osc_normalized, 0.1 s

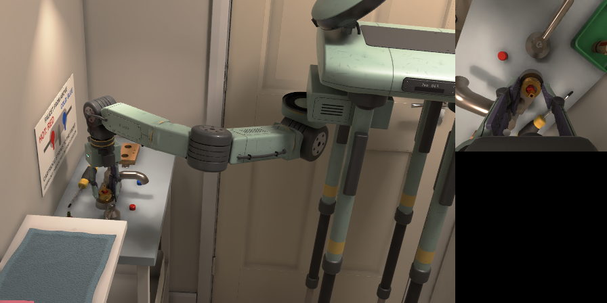R 759 84 51, 0 0 -100, 78 63 0, 42. Camera 331 1394 954, 6 -87 -49, -99 -10 6

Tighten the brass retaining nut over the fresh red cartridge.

[0.000, 0.000, -0.003, 0.000, 0.000, 0.000, 0.30]
